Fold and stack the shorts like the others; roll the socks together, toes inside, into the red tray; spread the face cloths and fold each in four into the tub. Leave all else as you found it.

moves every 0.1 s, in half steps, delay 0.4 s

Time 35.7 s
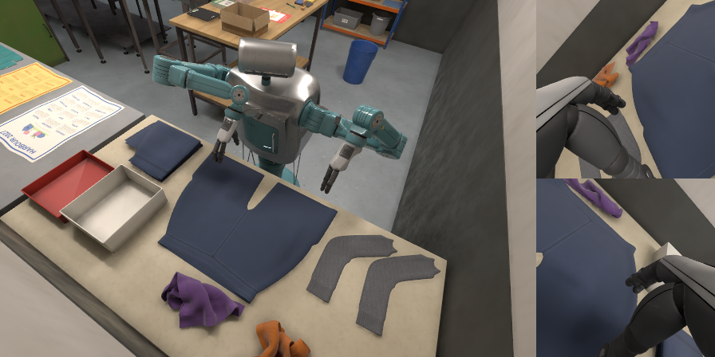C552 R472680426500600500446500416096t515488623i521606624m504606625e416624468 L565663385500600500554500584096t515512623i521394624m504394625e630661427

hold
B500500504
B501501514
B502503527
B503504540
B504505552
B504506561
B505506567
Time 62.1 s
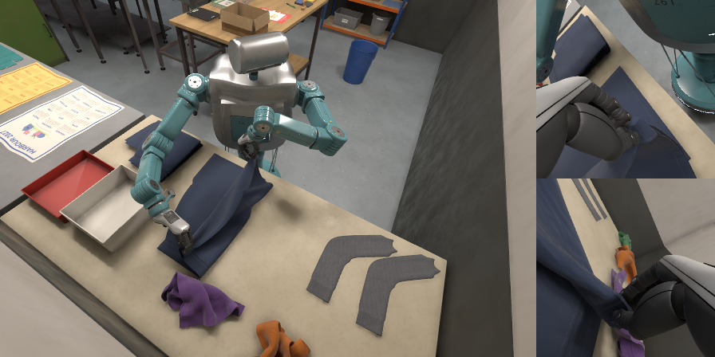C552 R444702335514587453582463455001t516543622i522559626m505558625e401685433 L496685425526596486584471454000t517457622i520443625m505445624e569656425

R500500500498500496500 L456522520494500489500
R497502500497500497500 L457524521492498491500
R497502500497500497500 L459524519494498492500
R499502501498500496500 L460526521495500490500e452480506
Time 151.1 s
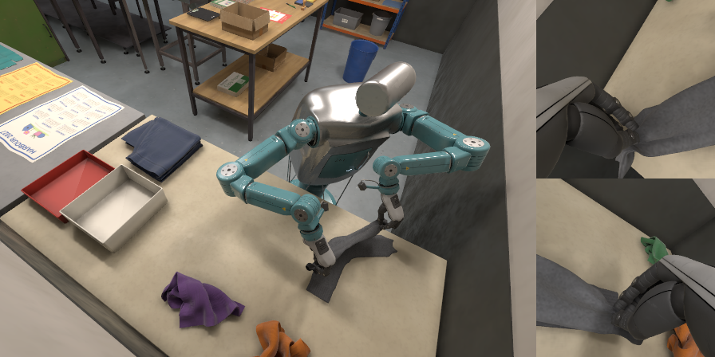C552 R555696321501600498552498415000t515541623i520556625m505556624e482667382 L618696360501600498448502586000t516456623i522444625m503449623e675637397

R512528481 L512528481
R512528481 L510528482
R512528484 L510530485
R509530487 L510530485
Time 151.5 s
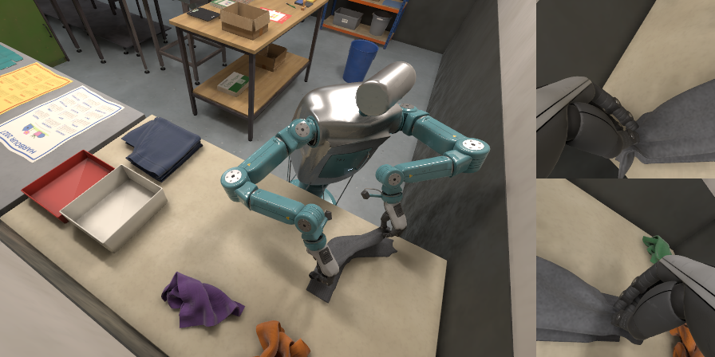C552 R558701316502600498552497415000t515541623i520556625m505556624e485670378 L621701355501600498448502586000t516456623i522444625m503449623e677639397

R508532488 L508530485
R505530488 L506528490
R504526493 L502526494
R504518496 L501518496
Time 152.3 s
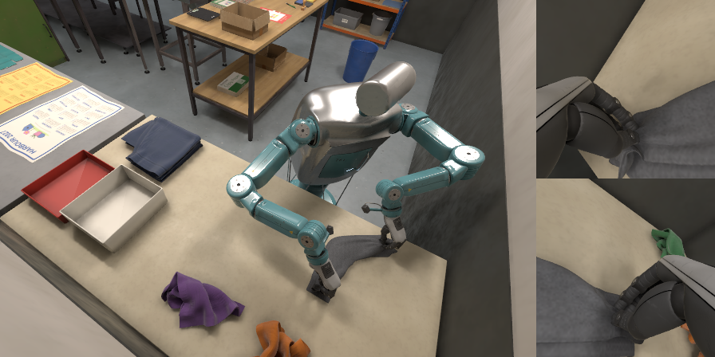C552 R561713311501600498552497415000t515541623i520556625m505556624e490676376 L624713350501600498449502586000t516456623i522444625m503449623e678647396

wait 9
L500502500
R500502500
R500504500 L500504500
Rt505534481i499476488m500488495 Lt504468481i497525487
R500500500t503523490i500484493m499493497 L500500500t502480490i498517493m501502499
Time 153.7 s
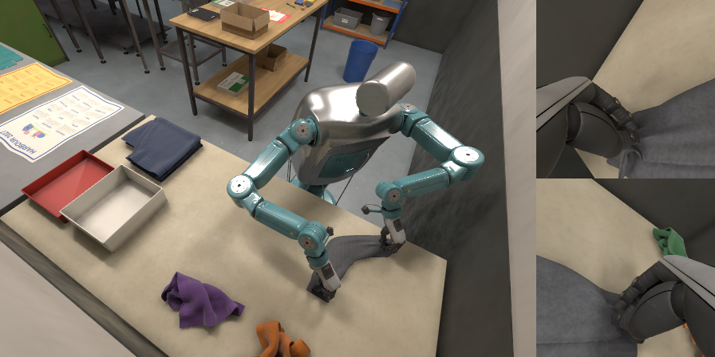C552 R561714310501600498552497415000t515541623i520556625m505556624e490677376 L625714349501600498448502586000t516456623i522444625m503449623e678648396

Rt501504499i500496499m499498500 L500498500t500499499i499505498m501496501
Rt500495501i500502500m499501500 L500498500t499508501i499499500m501493502
R500502500t499495501m500502500 L500498500t499509501i499498500m501493502
Rt500495501 Lt500509502m500495502
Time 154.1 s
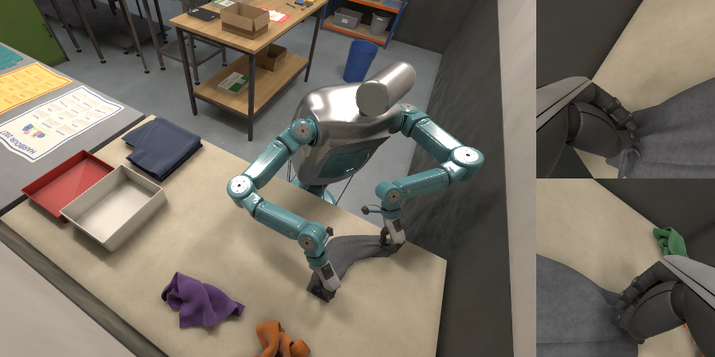C552 R561714310501600498552497415001t516541623i521556625m505557625e490677376 L625714349501600498448502586000t516456623i522444625m503449623e678649396

Rt500494500i500504500m500504500 Lt500507501i500496500m500496501
Rt500496500 L500502500
R500502500t500498500m500502500 Lt500501500
R500504500 L500504500
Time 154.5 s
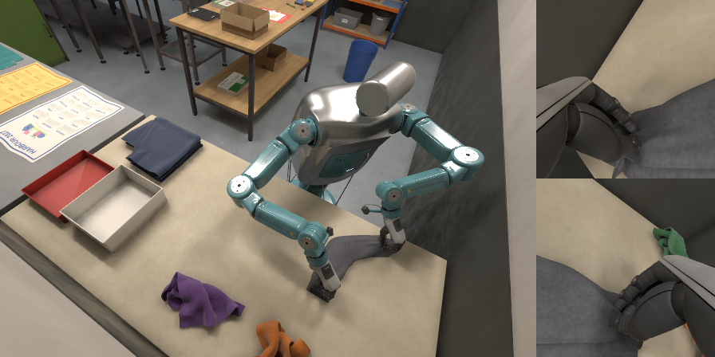C552 R561714310501600498552497415006t515537624i521558625m504558625e490677376 L625714349501600498448502586005t515463624i521443625m504442625e678648396

Rt500497500i500503500m500503500 L500504500t500503500i500497500m500497500
R500504500 L500504500t500503500
Rt500496500 L500504500
hold
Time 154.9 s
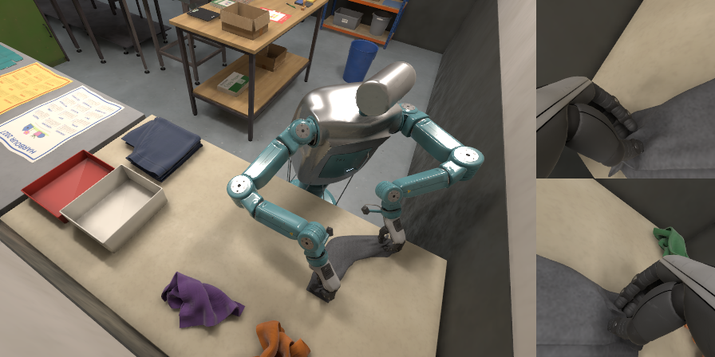C552 R561715310501600498552497415013t515533624i521561625m504561625e490677376 L625714349501600498448502586013t515467624i521440625m504439625e678649396

Rt500494501i500503501m500504501 L500504500t500505500i500496500m500496500
Rt500493501 Li500495500m500495500
Rm500504501 Lt500506500i500495501m500495500
Rt500494500i500501500m500503501 Li500496501
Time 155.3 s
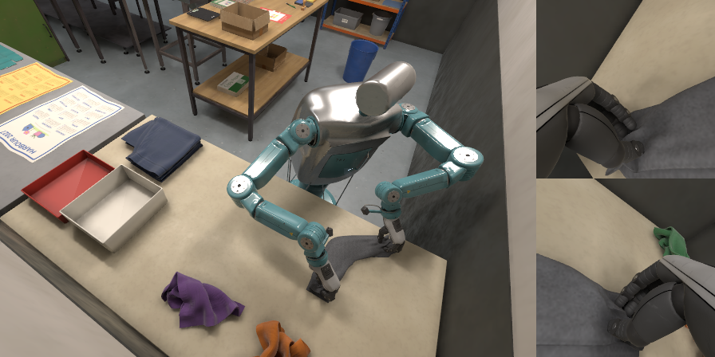C552 R561715310502600498552497415018t515531624i521564625m504563625e490677376 L625715349501600498448502586017t515469624i521437625m504437625e678649396

Rt500493500i500503500m500506501 Lt500507501i500494501m500494501
Rt500493500m500506500 Lt501507501
Lt501507501m500495500
hold
Rt501494500i500503500m501505500 Lt500507500i500498500m500496500
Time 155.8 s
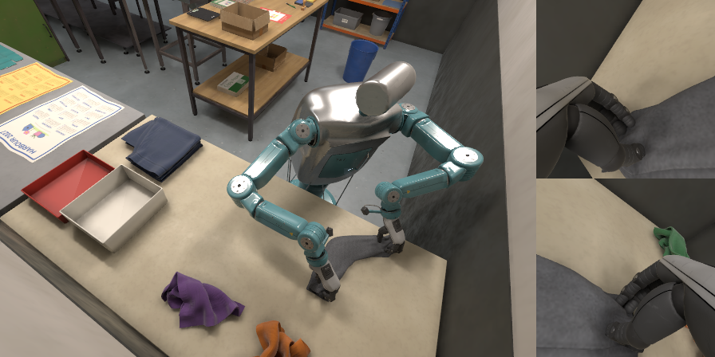C552 R561715310501600498552497415026t515526624i521566626m504567626e490677376 L625715349501600498448502586025t515473624i521432625m504433625e678649396

Li500500499m500499500
Rt501492500i500506500m500506500 L500502500t500509500i500497500m500498500
Rm500501500 Li500498500
Rt500492500i500506500m499502500 Lt501509500i500495500m500496500
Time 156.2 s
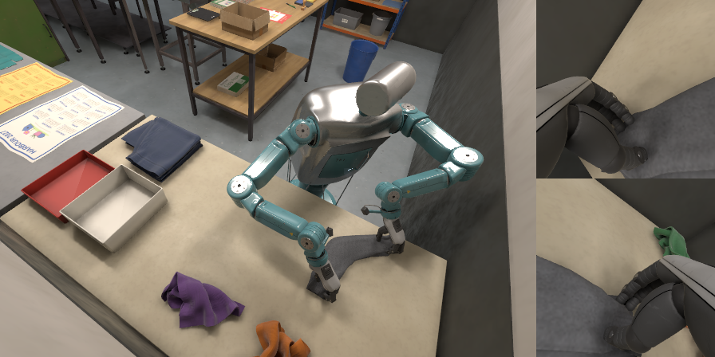C552 R561715310501600498552497415033t515522624i521569626m504572625e490677376 L625715349501600498448502586035t515477624i521428626m504428625e678649396

Lm500497500
hold
Rt500498500 Lt500502500
R500502500t500496500i500503500m500503500 Lt500503500i500497500m500497500
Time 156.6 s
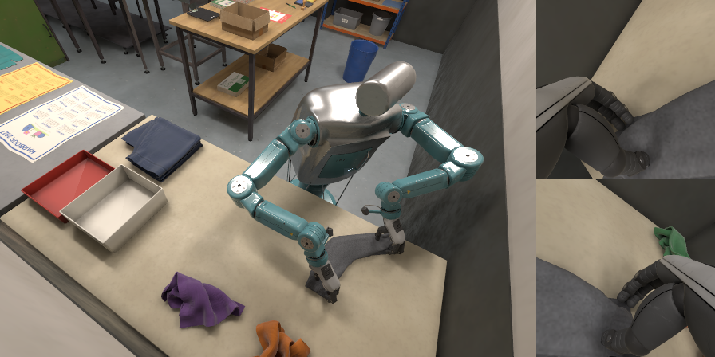C552 R561715310501600498552497415044t516516624i521574626m504577625e490677376 L625715349501600498448502586044t515484624i521426626m504425625e678649396

Rt500497500
Rt500495500i500505500m500505500 Lt500505500i500495500m500495500
Rt500496500 Li500496500m500496500
Lt500503500
R499504499
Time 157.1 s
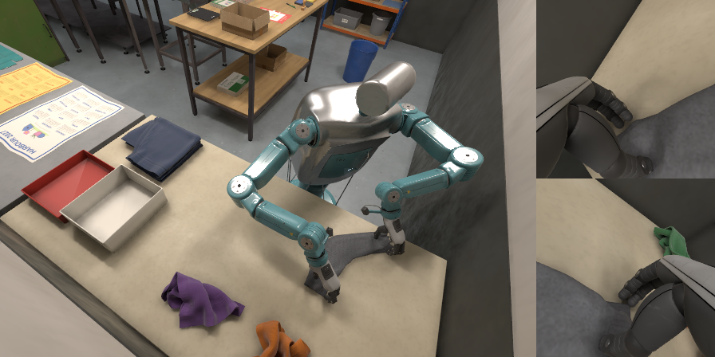C552 R561715310501600498552497415053t515511624i521579626m504579625e491677376 L625715349501600498448502586054t515490624i521421625m504421625e678649396

Lt500501500
R500502500t499500501 Lt500499500
hold
Rt499501501 Lt500498500
Rt499501500
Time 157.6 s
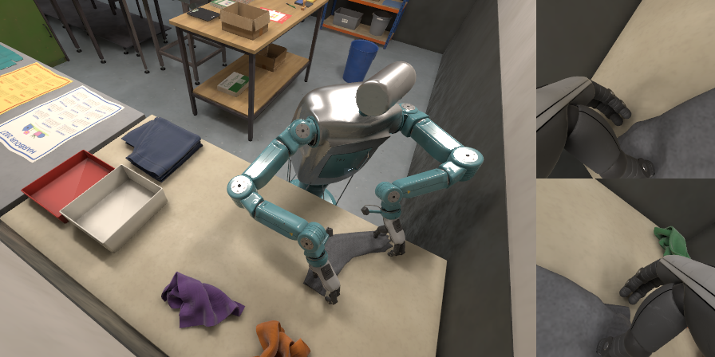C552 R561715310501600498552498415061t516507624i521583626m504583625e491677376 L625715349501600498448502586061t515493624i521417625m504417625e678649396

R499500499i500501500m500501500 L499500499i500499500m500499500
R499494499500500500500 L500492500500504500500
R499480499501498501500 L501478499500510500500t500497501
R499458501501496501500 L503464500500516500500
R496446502501494501500t500501500 L501460501503524500500t500498500i500501500m500501500
R495450503501492501500 L503466503503530500500
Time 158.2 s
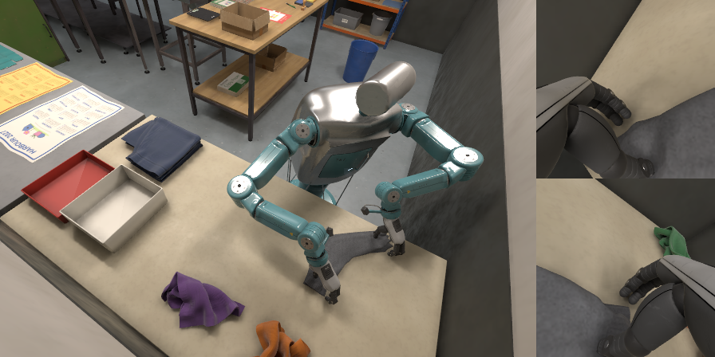C552 R561715310501600498552498415060t515508625i521583626m504583625e491677376 L624715349501600498449502586060t515492624i521417625m504416625e678649396

R492462503501490501500 L503478503501534501500t500500499
R489470506500488500500 L502486504500536500500
R485476508500488500500 L500490503500538500500e528490517
R479478511500486500500 L502492504500538500500
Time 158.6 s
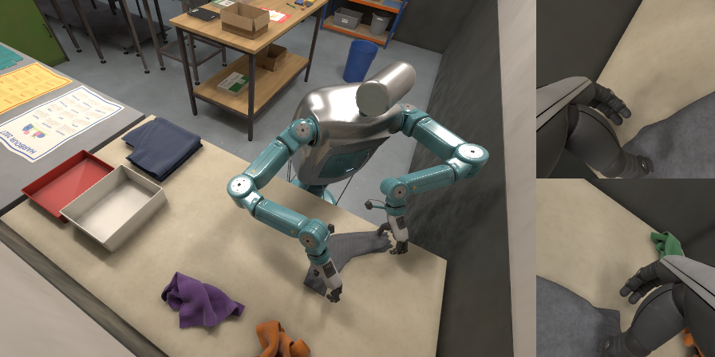C552 R561708311500600499554499416060t515509625i521584626m504584625e491675375 L625709349501600499459501591058t515489625i521416625m504416625e682646398

R475478513500486500500 L503492505500538500500t500499500i500501500m500501500
R474478514501488499500 L503492505500536500500
R470480516501488499500 L502492504501536501500
R467480516500486500500 L502494504501538501500
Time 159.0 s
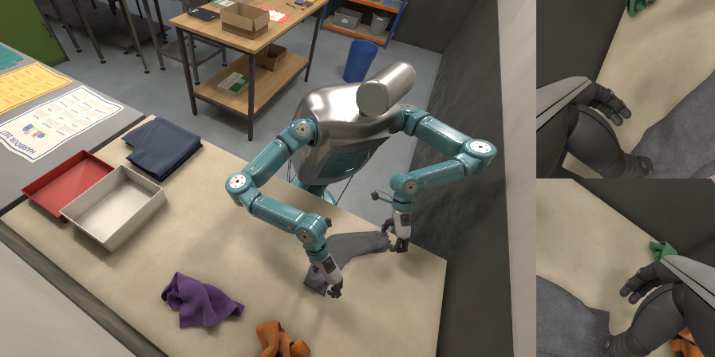C552 R558701312500600500561500421060t515509625i521584626m504584625e489672375 L625705350501600499484501599057t515489624i521417625m504417625e689643401

R466480518500486500500 L503494505500538500500m500501500
R466482518501488501500 L503496505500538500500e522498517
R468484517501488501500 L502498504500538500500i500501500
R468486517500488500500 L503498503500536500500
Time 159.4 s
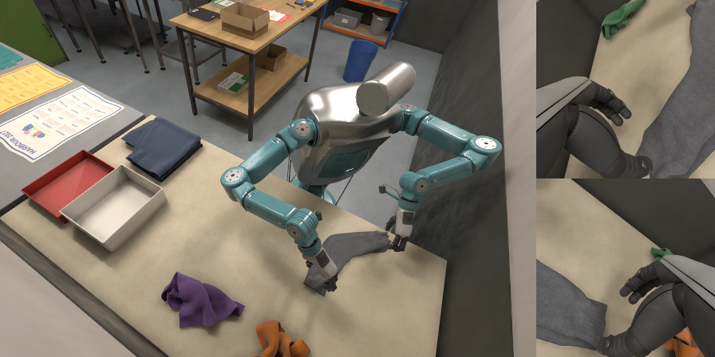C552 R553696315501600500568499427060t515509625i521584626m504584625e485669379 L626703351500600500511500599056t515489624i521418625m504417625e695643405

R468490515500488500500 L503498503500536500500t500499500
R470490516500488500500 L501498501500538500500
R471492514501488501500 L501500501500538503500i500501500m500501500
R471492514500490500500 L501502501499538504500
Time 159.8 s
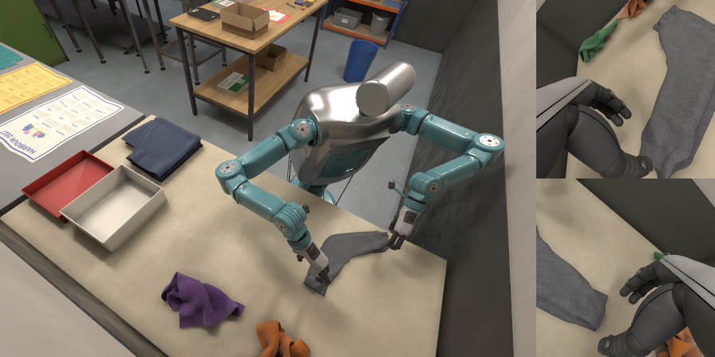C552 R546692319500600500575500434060t515509625i521584626m504584625e480666383 L626702352500600499539500592055t515489624i521418625m504418625e700644409

R471492514500490500500 L501502501497538503500t500499500e509514505
R470494516500490500500 L501502501497538503500
R468494515500490500500 L501502501497536503500m500501500
R468494515500490500500 L501504501499536504500
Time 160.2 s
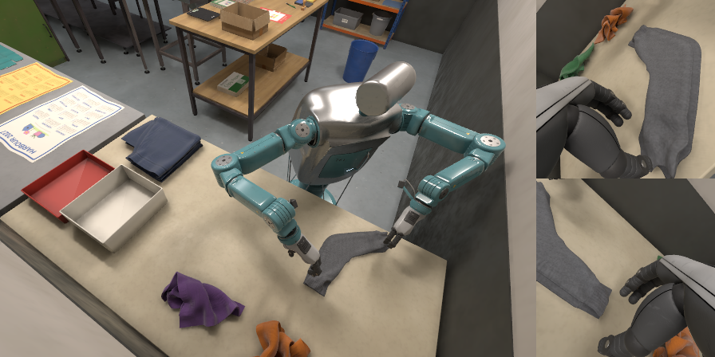C552 R539690322500600500581500441060t515509625i521584626m504584625e477664388 L626702353500600499562501578054t515488624i521419625m504418625e703646411

R470494516501490501500 L501504501499538504500t500499500i500501500
R470496516501490501500 L503504500497538503500
R468496515500490500500 L503506500497538503500
R467496516500488500500 L500506500497538503500e488522489
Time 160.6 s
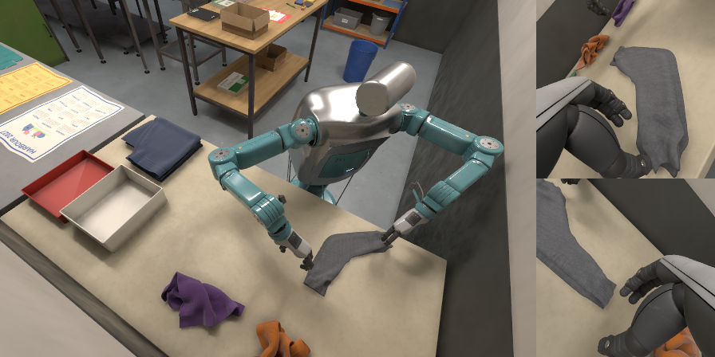C552 R533688325500600499585499447060t515509625i521584626m504584625e473661393 L627702353496600498581504558053t516487624i521419625m504419625e704650412

R468498515500490500500 L500506500497536503500
R472500513500492500500 L500504500497534503500
R477500511500492500500 L500504500497528503500i500501500m500501500
R485498508 L500504500499518501500
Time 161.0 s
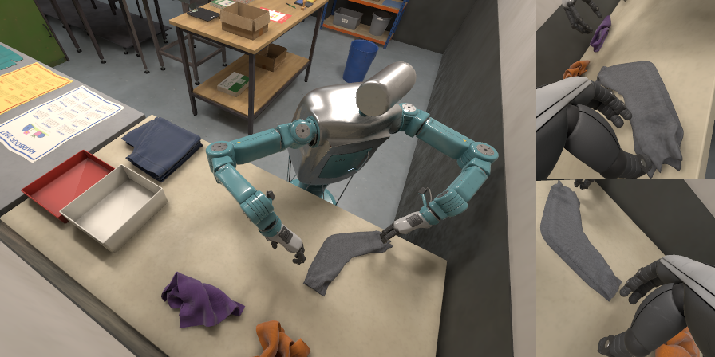C552 R526687329500600500589500454060t515509625i521584626m504584625e471658398 L627703353493600499594507534052t516487624i521420625m504420625e704656411

R490500505501498501500 L500504500500510500500
hold
hold
hold
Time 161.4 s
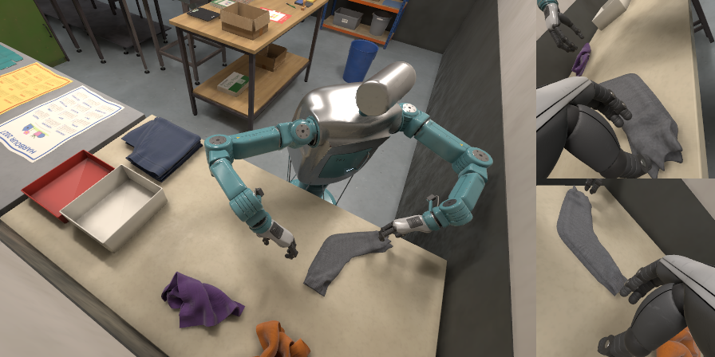C552 R520687332500600499592499460060t515509625i521584626m504584625e469655402 L627704353490599499599510510051t516487624i521420625m504420625e701661408

R503500500 L501500501
R506500500500498500500 L504500501 B500499498
R511500497 L510500501500498500500 B500499496
R514500494500498500500 L516500503 B499498494
R522500493500496500500 L522500506500496500500 B499498492
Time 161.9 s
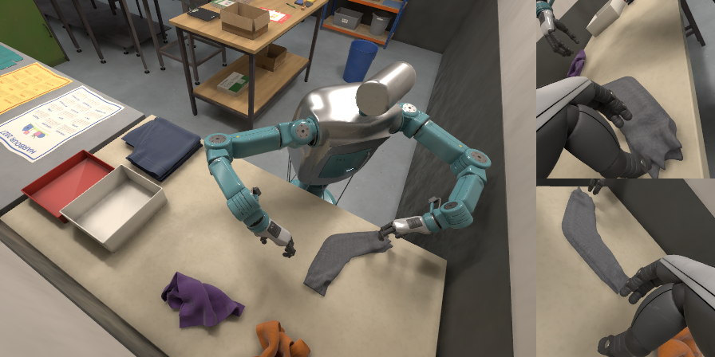C552 R519687332500600500592500461060t515509625i521584626m504584625e469655402 L627705353490599499599510506051t516487624i521421625m504421625e700661407

R528498493501496499500 L523500507500496500500 B499497490
R533500490501496499500 L527500508500494500500 B499496488
R536502487500494500500 L532500509500494500500e525494523 B499496486
R542500486500494500500 L536500511500494500500e527492524 B499496485
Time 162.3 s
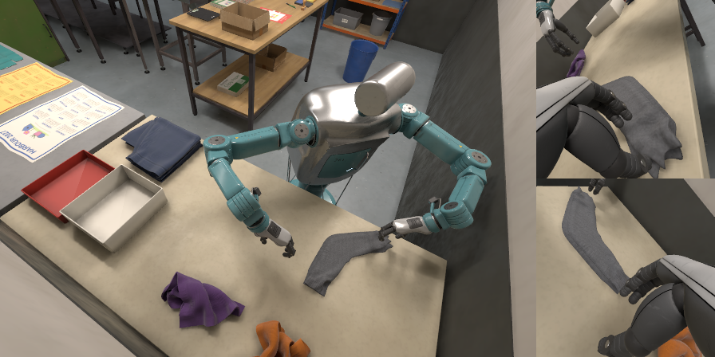C552 R519687332500600500592500461060t515509625i521584626m504584625e468656402 L627705353490599499599510506051t516487624i521421625m504421625e700661407

R547498486500492500500 L542500510500494500500 B499495483
R551500484500492500500 L545500513500492500500 B499495482
R553500483500492500500e526514459 L546500514500492500500 B499494480
R558500482500492500500 L551500515500492500500 B499494479
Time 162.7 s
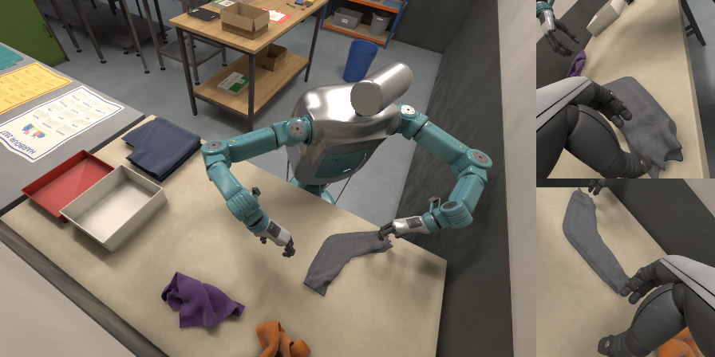C552 R519687333500600500592500461060t515509625i521584626m504584625e466660400 L627704353490599499599510506051t516487624i521421625m504421625e700661407

R560500481499492499500 L552500514501492499500 B498494478
R561502479500490500500 L553500515501490499500 B498494478
R563500481500490500500 L555500517500490500500 B498493477
R563500481500490500500 L556500515500490500500e535496542 B499493476
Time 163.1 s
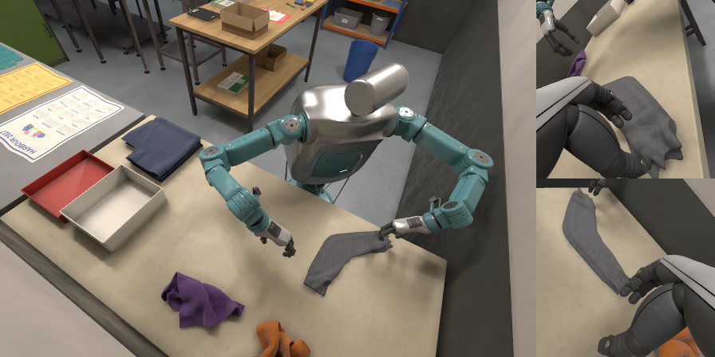C552 R519687333500600501592500461060t515509625i521584626m504584625e465664397 L627705353490599498599510506051t516487624i521421625m504421625e701661407

R563500481500490500500 L556502515501490501500e532494542 B499493476
R564500479500490500500 L555500517501490501500 B498493477
R563500481497492500500 L555500517500492500500 B498494477
R561500482499492499500 L555500517500492500500 B498494477
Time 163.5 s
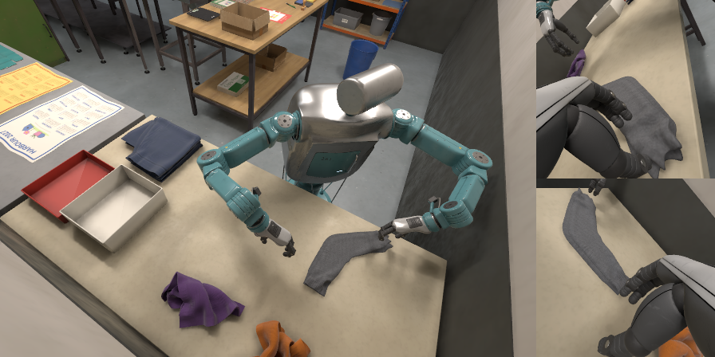C552 R519687333500600501592500461060t515509625i521584626m504584625e464667395 L627705353490599499599510506051t516487624i521421625m504421625e701661407

R560500481500490500500 L553502515501490499500 B499494478
R557500481500490500500 L549500514501492499500 B499494479
R554500481500492500500 L548500513500492500500 B499494480
R551500484500494500500 L545500513500492500500 B498494481
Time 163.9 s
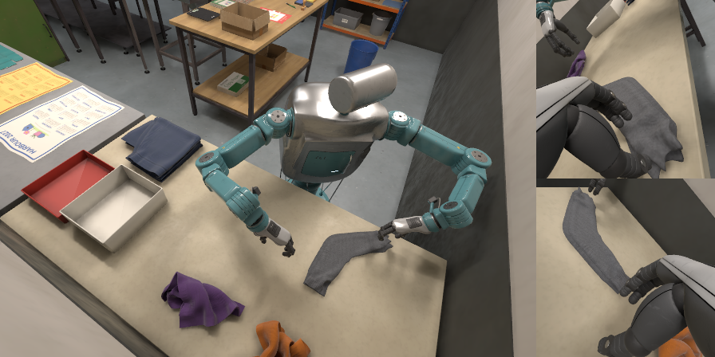C552 R519687333500600500592500461060t515509625i521584626m504584625e463668394 L626705353490599499599510505051t516487624i521421625m504421625e700660407

R547500486500494500500 L540500512500492500500 B499495483
R543500488499494499500 L538500512500494500500 B499496484
R539500486500494500500 L536500508500494500500 B499496486
R533500490500494500500 L530500508 B499496488
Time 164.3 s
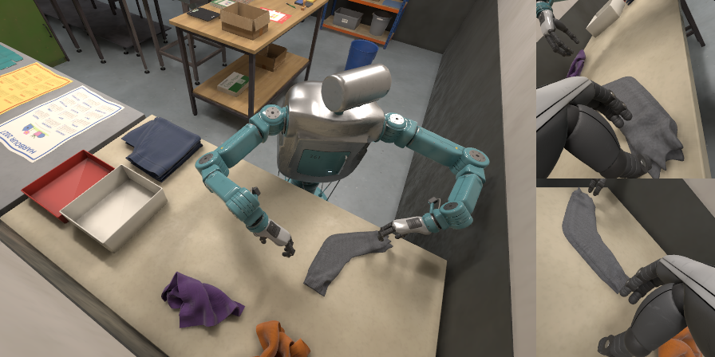C552 R519687333500600501592500461060t515509625i521584626m504584625e463669394 L626705353490599499599510506051t516487624i521421625m504421625e698661408

R526500491 L523498507500496500500 B499497490
R522500493500496500500 L520500504 B499498491
R518500495 L516500503500498500500 B500498493
R511500497 L510502504500498500500 B500498496
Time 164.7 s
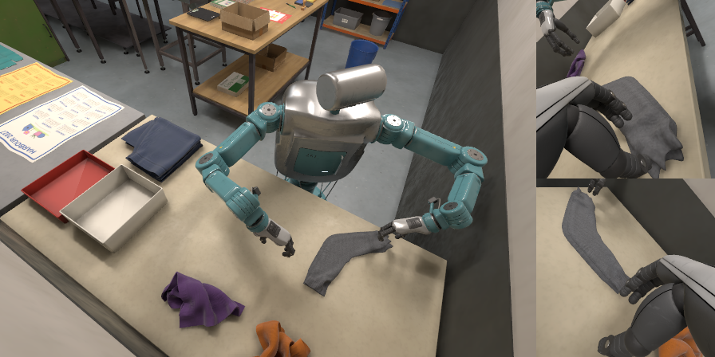C552 R519687333500600501592500461060t515509625i521584626m504584625e463669394 L626705353490599499599510506051t516487624i521421625m504421625e697660409

R505500497 L504502501
hold
hold
L500500500
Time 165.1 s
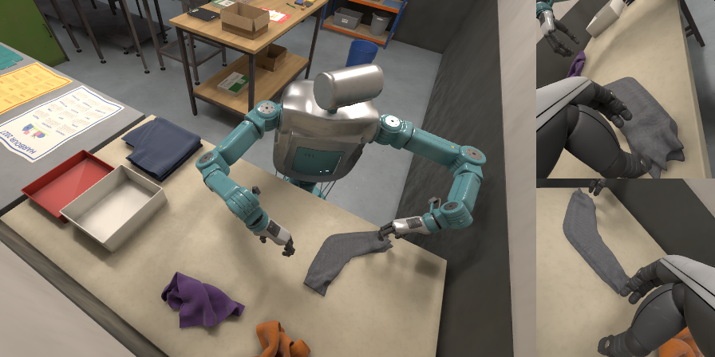C552 R518687333500600501592500461060t515509625i521584626m504584625e463669395 L626704353490599499599510505051t516487624i521421625m504421625e695660410

hold
hold
hold
L500504500
L499510501500498497500
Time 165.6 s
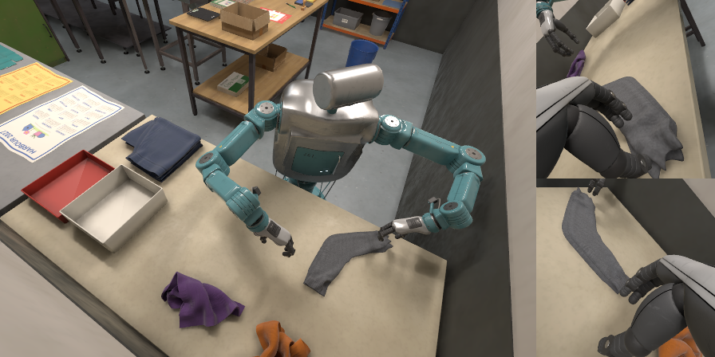C552 R519687333500600500592500461060t515509625i521584626m504584625e463669395 L626705353490599499599510505051t516487624i521421625m504421625e695660410

L496518502501494493500
L493524502501492493500
L493528502501492493500
L495526503502494491500
L495520503501496493500
